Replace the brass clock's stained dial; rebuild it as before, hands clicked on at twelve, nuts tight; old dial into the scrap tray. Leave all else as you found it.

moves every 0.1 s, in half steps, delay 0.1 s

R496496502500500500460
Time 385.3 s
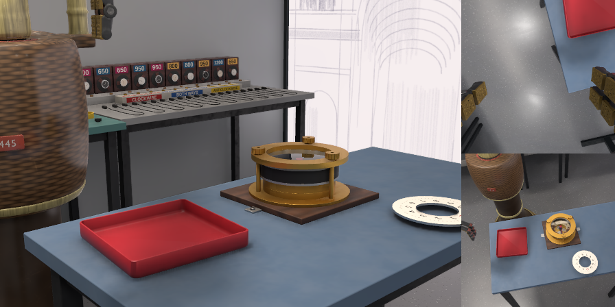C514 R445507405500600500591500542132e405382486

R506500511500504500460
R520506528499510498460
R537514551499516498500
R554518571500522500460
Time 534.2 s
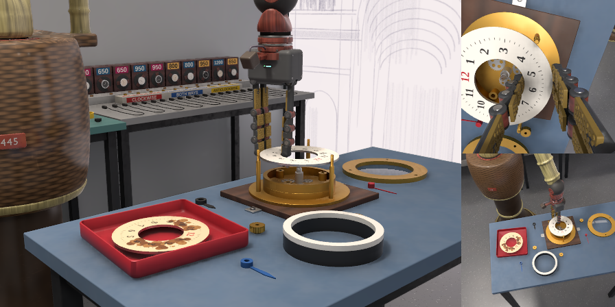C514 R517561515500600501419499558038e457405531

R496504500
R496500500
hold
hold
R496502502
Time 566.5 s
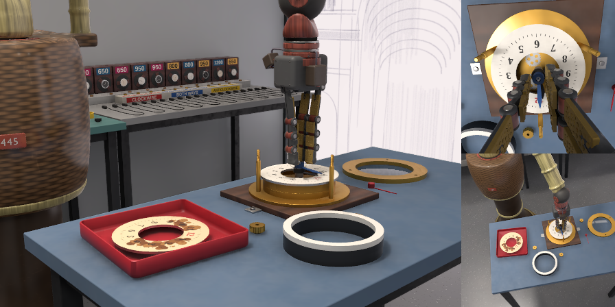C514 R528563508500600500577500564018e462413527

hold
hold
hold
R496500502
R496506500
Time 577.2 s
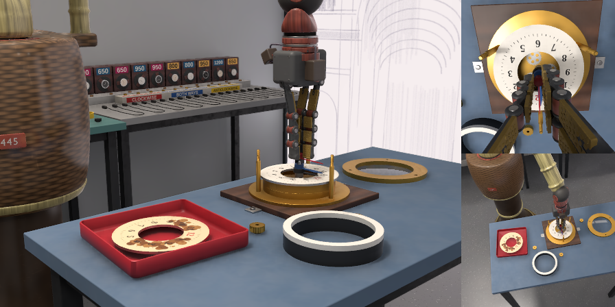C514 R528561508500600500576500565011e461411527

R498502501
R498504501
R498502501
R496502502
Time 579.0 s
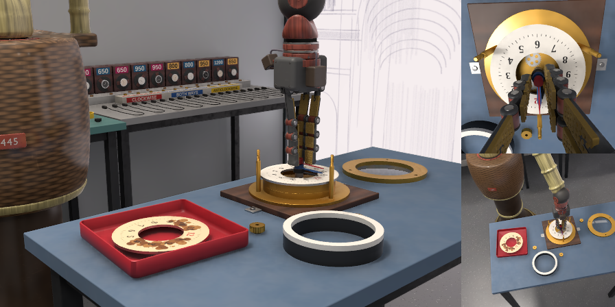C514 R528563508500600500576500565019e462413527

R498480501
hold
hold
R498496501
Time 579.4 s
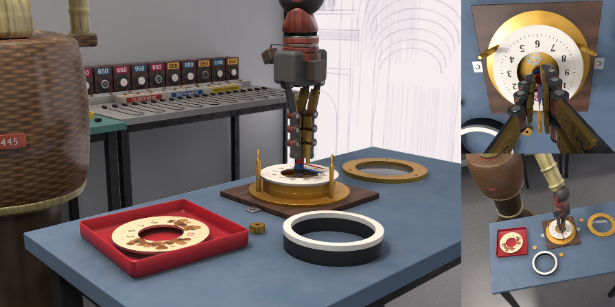C514 R528561508500600500576500565007e461411527

hold
hold
R498500501
R496506502
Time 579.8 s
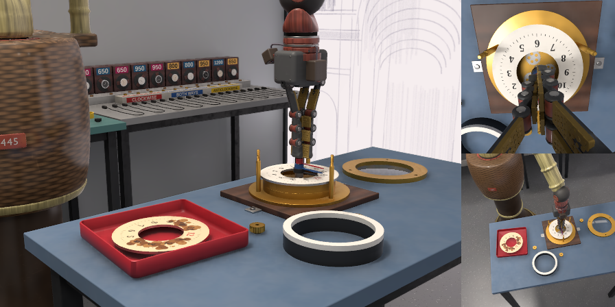C514 R528561508500600500576500565000e461411527

R494512501
R492516502
R490522503
R488528504
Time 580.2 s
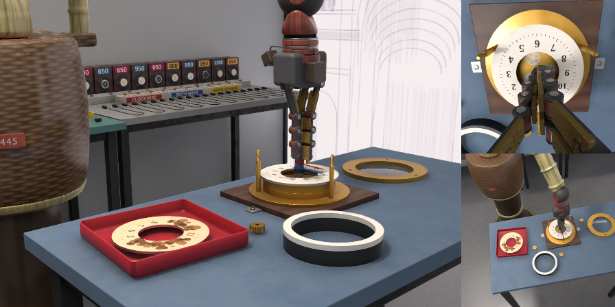C514 R528562508501600500576499565000e461412527

R488532504
R488534504
R490526503
R494514501501500502514
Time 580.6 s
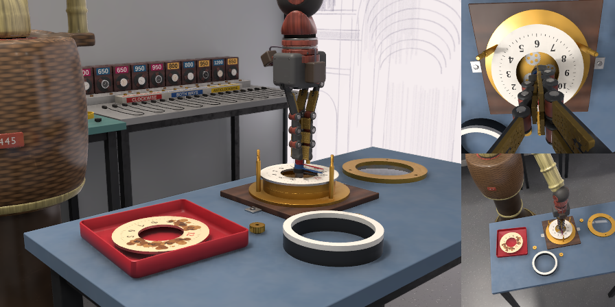C514 R528562508501600500576499565000e462413527

R496502502
R496494502
R496492502
hold
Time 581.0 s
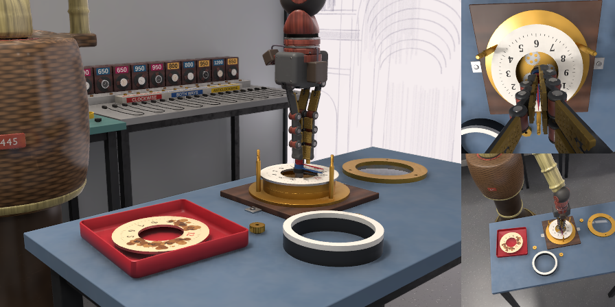C514 R529561508500600500576500565004e462412527

hold
hold
R496494500
hold
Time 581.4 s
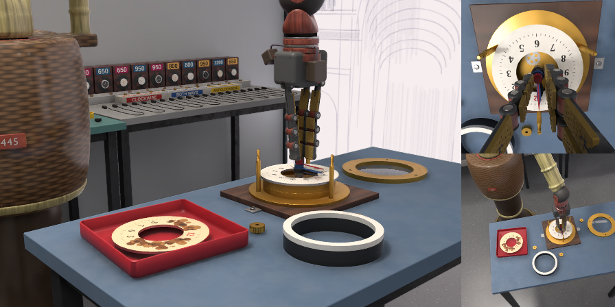C514 R528561508500600500576500565020e461411527

R498496501
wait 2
R498504501500500500480
R496512500
R496510500
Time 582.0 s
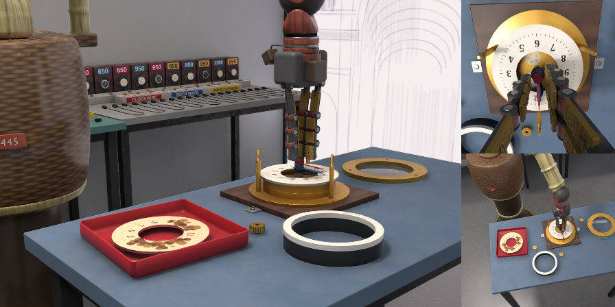C514 R528561508500600500576500565020e461412527

hold
hold
hold
hold
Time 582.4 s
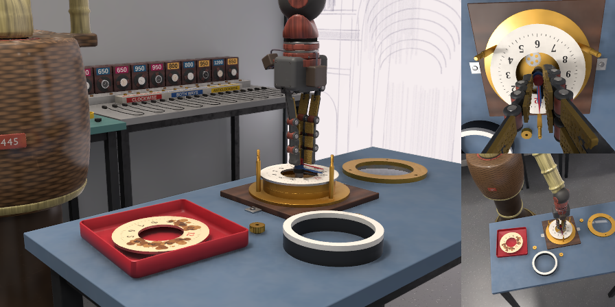C514 R528563508500600500576500565012e462413527

hold
R496494502
hold
hold
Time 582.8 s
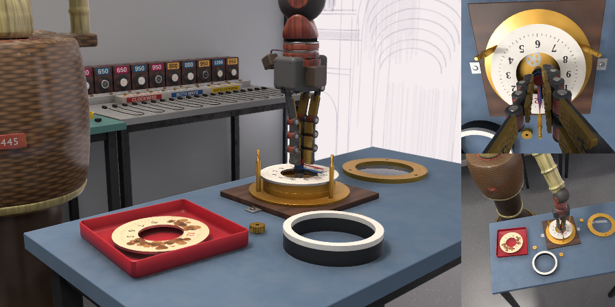C514 R528563508500600500576500565011e462413527

R496494502499500498510
R496496502499500498509
hold
hold
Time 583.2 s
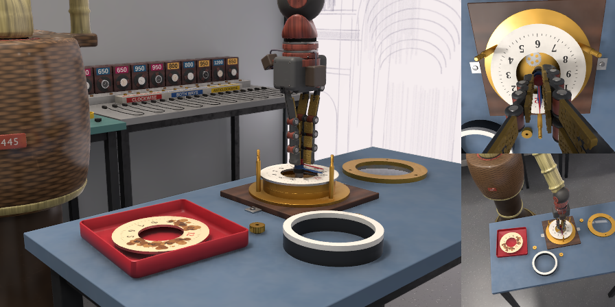C514 R528563508500600500576500565011e462413527

hold
hold
hold
hold
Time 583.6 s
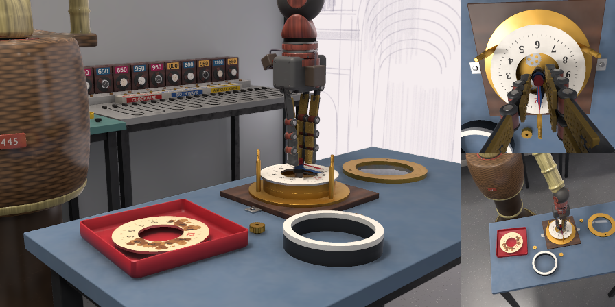C514 R528563508500600500576500565020e462413527

R498496501500500500480
hold
hold
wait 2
R496496502
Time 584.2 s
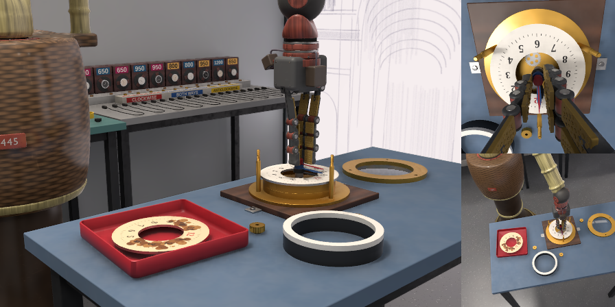C514 R528563508500600500576500565013e462413527

hold
hold
hold
hold
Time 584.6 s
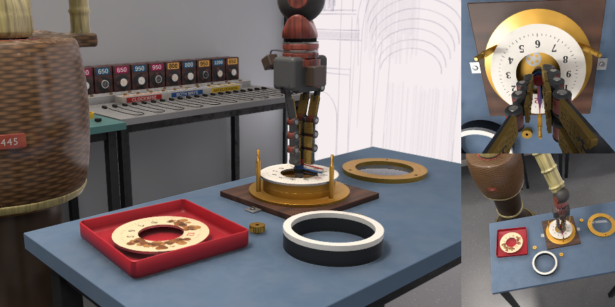C514 R528563508500600500576500565011e462413527

R496490502
R496482502
R496472502
R498458501
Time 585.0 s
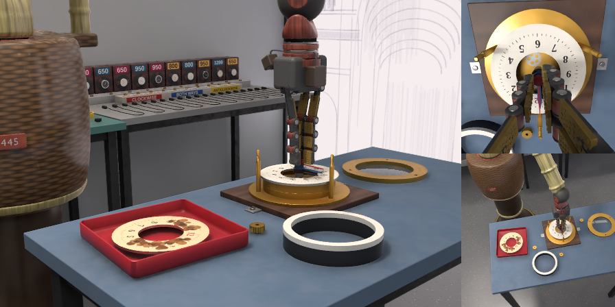C514 R528563508500600500576500565011e462412527

R505438504
R514438509
R549452519
R580474530
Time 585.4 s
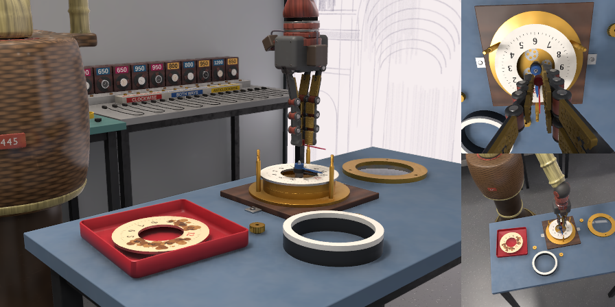C514 R530553509501600500576500565011e459406529

R595492537
R598496538
R592498539
R586500537
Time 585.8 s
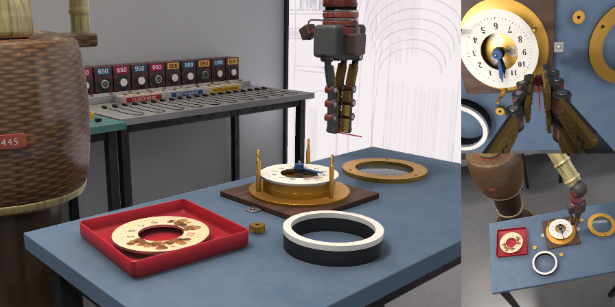C514 R549550515499600500576501565011e467415533

R568530529501500497500
R547564520
R522592511
R507596505
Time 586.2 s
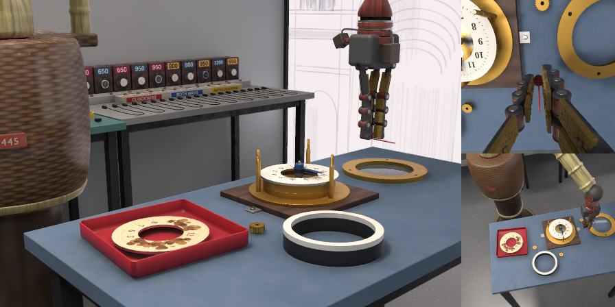C514 R563555521499600500576501565011e476431536

R496584502
R496564500
R496540500
R495524498
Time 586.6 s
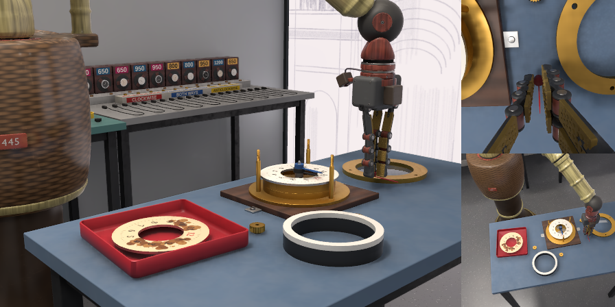C514 R566575522500600500576500565011e479445536

R496512500
R496506500
R496502502
hold
